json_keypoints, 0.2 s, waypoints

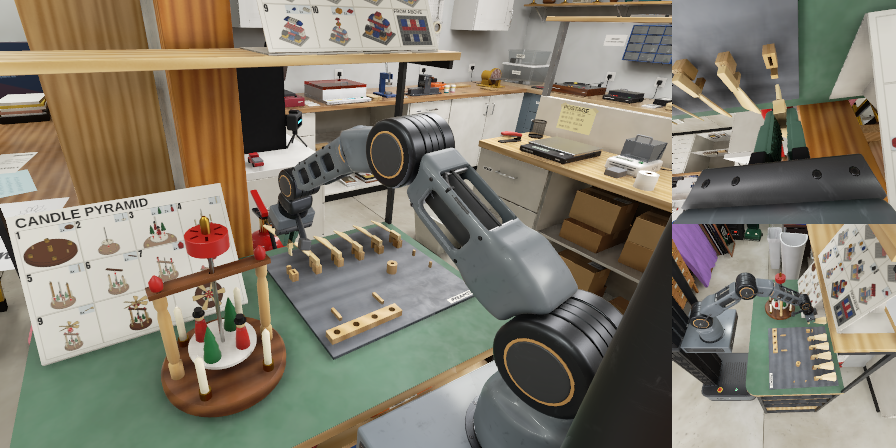R 696 97 137, 39 4 -92, -10 100 0, 11. Base. Camera -103 389 622, 78 -42 -47, -47 -88 2
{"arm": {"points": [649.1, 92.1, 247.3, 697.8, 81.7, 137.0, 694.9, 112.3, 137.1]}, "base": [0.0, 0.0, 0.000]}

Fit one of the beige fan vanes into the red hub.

{"arm": {"points": [643.3, 93.8, 278.2, 691.6, 90.9, 167.9, 688.8, 110.7, 168.0]}}
